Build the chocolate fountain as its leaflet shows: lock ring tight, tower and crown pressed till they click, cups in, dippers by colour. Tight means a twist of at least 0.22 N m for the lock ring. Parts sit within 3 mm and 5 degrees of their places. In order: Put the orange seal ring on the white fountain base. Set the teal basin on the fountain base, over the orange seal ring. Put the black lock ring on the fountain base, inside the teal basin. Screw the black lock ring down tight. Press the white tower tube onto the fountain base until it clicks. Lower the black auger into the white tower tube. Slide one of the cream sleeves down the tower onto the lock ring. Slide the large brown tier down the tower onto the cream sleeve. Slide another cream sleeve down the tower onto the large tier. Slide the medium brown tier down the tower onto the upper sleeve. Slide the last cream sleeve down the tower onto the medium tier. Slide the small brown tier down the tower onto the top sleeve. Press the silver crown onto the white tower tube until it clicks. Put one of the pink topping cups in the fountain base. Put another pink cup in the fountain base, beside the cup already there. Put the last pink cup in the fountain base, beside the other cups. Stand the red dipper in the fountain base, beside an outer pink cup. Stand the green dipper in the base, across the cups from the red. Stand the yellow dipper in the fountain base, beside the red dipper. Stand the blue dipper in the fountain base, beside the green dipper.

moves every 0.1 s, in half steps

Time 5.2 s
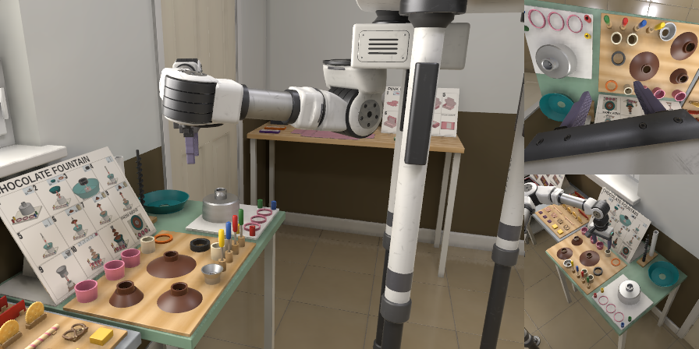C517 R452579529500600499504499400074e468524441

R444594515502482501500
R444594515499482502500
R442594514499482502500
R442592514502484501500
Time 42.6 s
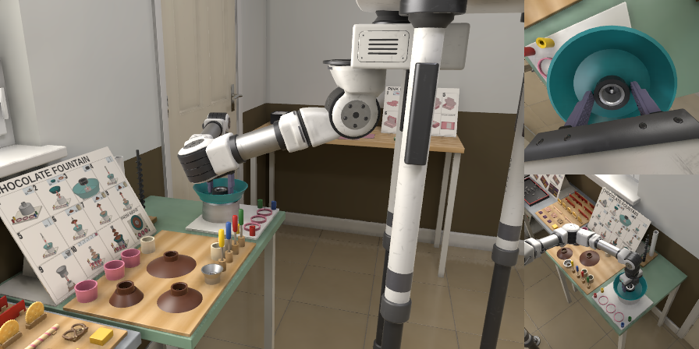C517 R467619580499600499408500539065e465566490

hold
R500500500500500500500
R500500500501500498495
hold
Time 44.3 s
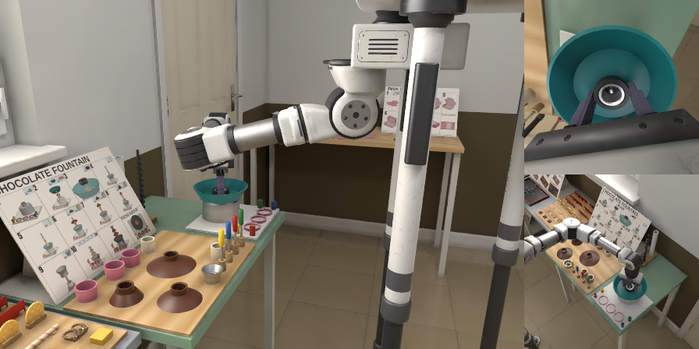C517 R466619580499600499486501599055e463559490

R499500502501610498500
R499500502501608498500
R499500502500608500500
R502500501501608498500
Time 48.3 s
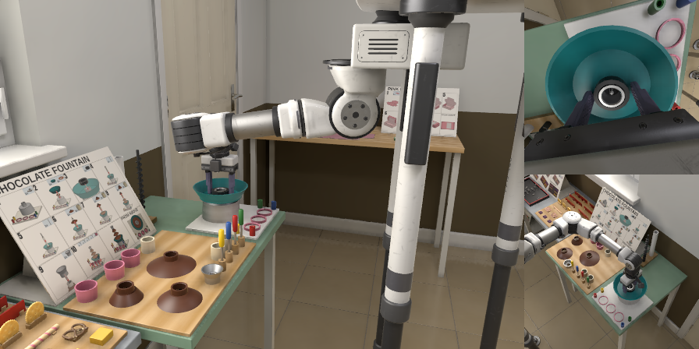C517 R466619580499600499598501481065e461550491

R500500500500392500500e503520495
R500500500498390499500
R500500500500390500500
R500500500499392502500
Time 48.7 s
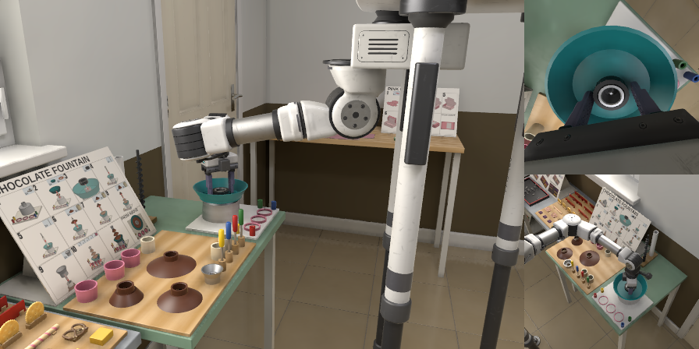C517 R466619580500600499581501559065e462554490

R500500500499392502500
R500500500500392500500e505524499
R500500500500392500500
R498500499500392500500
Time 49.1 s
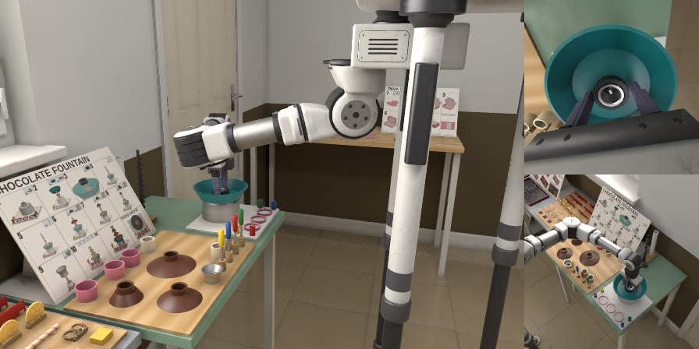C517 R467619580500600499512501599065e463558490

R500500500499392502500
R500500500500392500500
R500502500500392500500e509528501
R500500500498392499500
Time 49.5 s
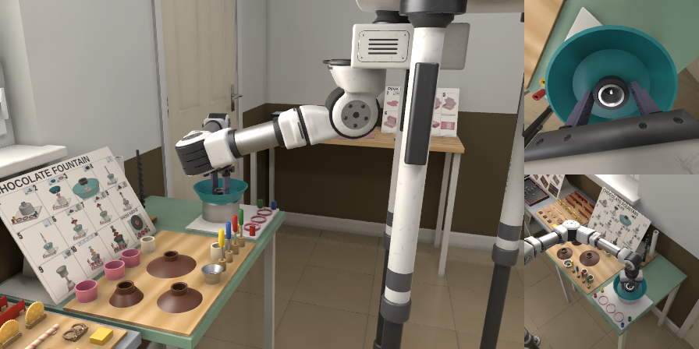C517 R466619580499600499444500583065e464563490

R500500500498400499500
R500500500499438502500
R500502500499478502500
hold
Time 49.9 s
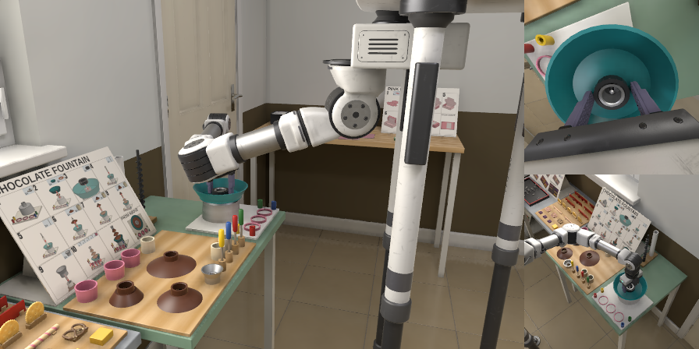C517 R467619580499600499408500538065e466566490

hold
R500498500501500498497
hold
hold
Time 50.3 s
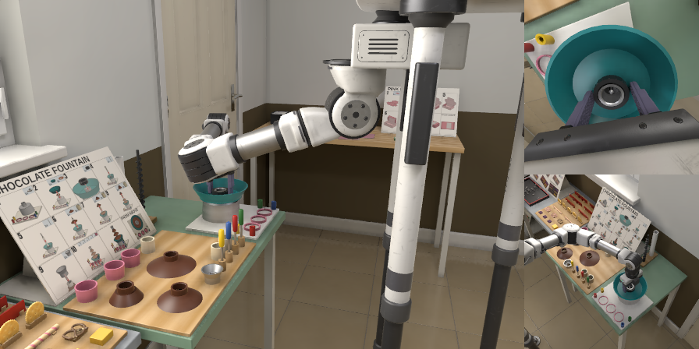C517 R466619580500600499407500537062e466566490

R500500500500500500497
hold
R500500500500502500497
hold
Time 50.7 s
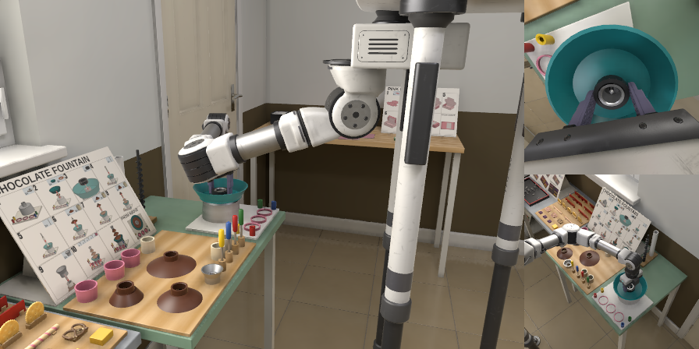C517 R466619580500600499407500538056e466566490

R497500501500500500497
hold
R498500499500506500500
R498500499500542500500
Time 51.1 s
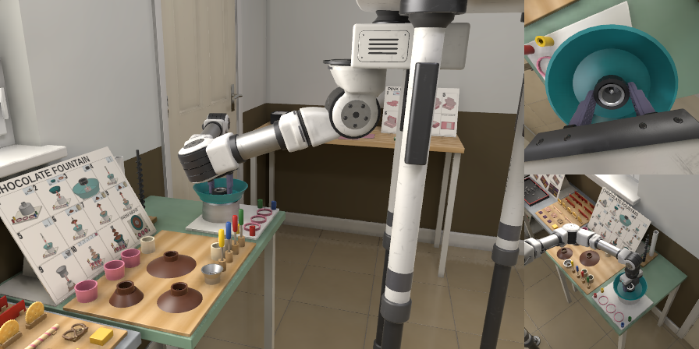C517 R467619580500600499410500543055e465566490

R498500499502580501500
R497500501502598501500
R497500501500602500500
R497500501500602500500
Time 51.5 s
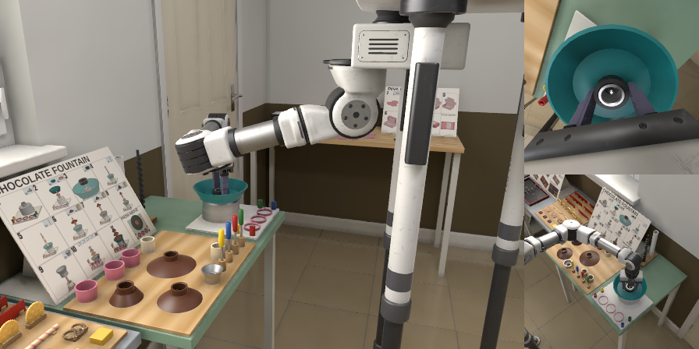C517 R467619580500600499461501592055e464561490

R497500501502602501500
R497500501502602501500e496486500
R497502501502602501500
R497502501502602501500
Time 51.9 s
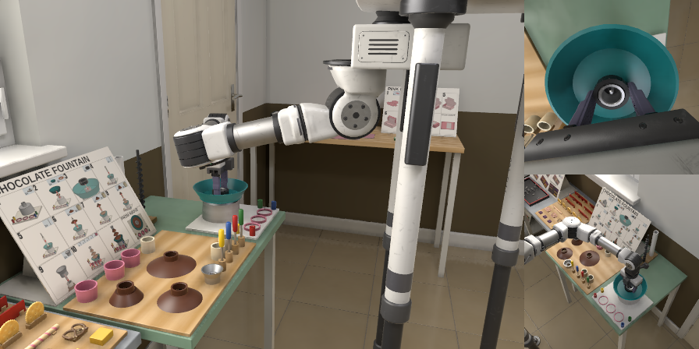C517 R467619580500600499536501593055e463558490

R499502502502602501500
R499502502502602501500
R499502502503602499500
R499502502501602498500
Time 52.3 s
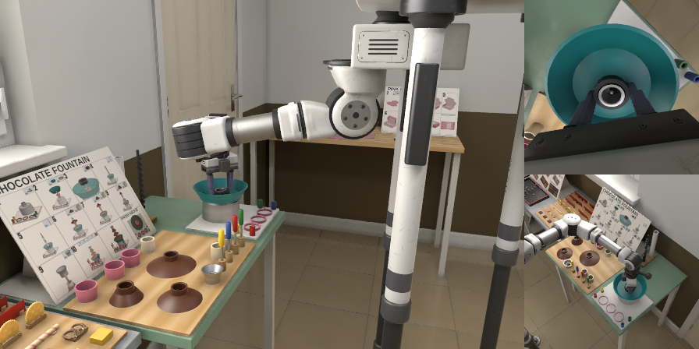C517 R466619580499600499586501551055e462553491

R499502502501604498500
R499502502503604499500
R499500502503602499500e498492499
R499502502501602498500
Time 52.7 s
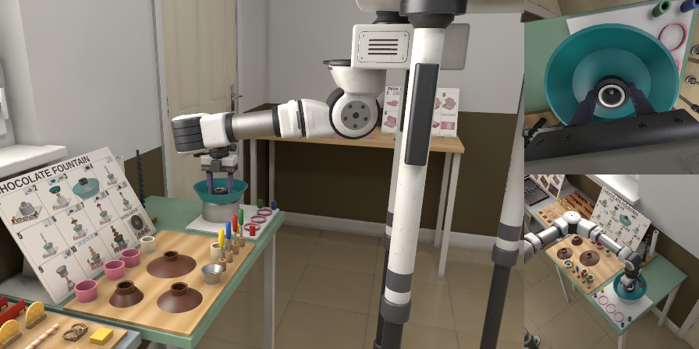C517 R466620580499600499595500468055e461550491

R501502503501602498500
R501502503501602498500
R501502503501602498500
R501502503501602498500
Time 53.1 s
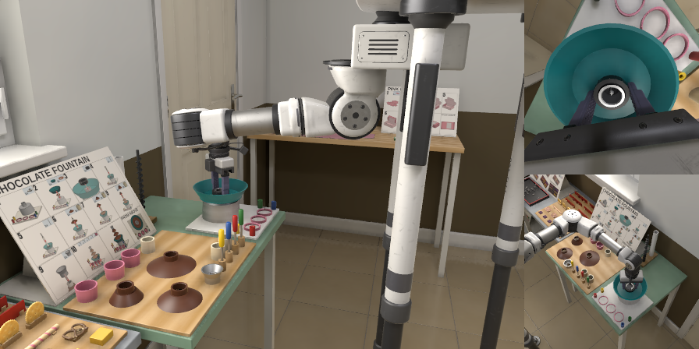C517 R466620580499600499546499411055e461547491

R501502503500600500500
R501502503500592500500
R502502501501580498500
R502502501501564498500
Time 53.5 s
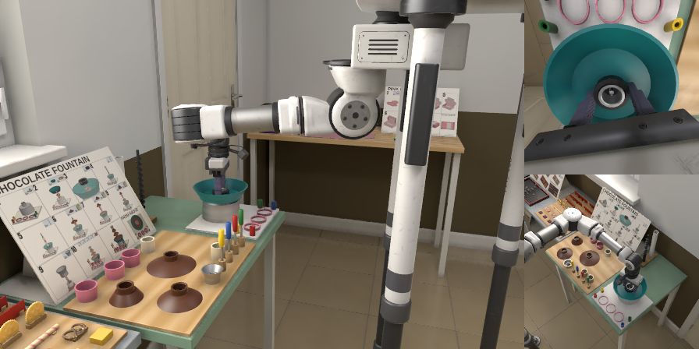C517 R466620580500600499484499401055e461545492

R502502501500552500500
R500500500502542501500
R499500502500534500500
R499500502500524500500e501504503
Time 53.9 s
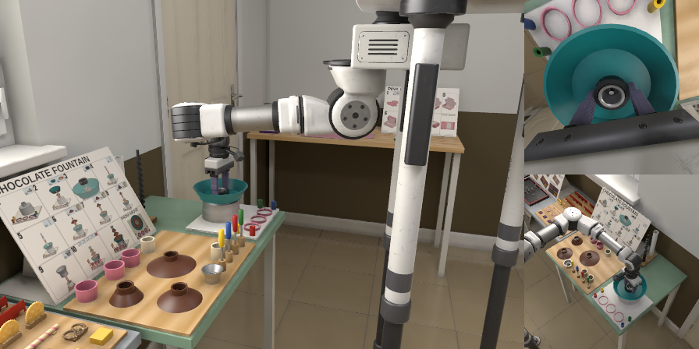C517 R466620580499600499457499410055e461544492

R500500500500518500500
hold
R502500501
hold
hold
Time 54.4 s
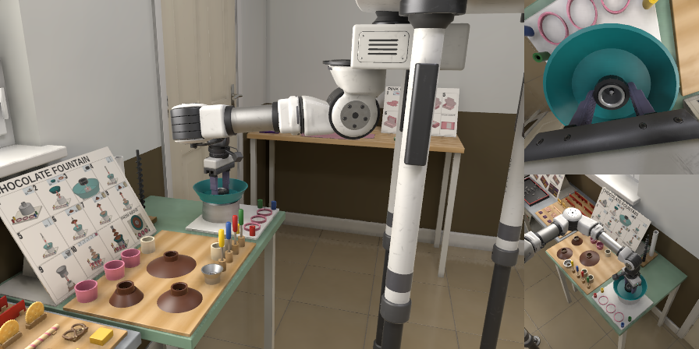C517 R466620580499600499452499412055e461545492

R502500501500516500500
R502500501500528500500
R499500502500530500500
R499500502500530500500
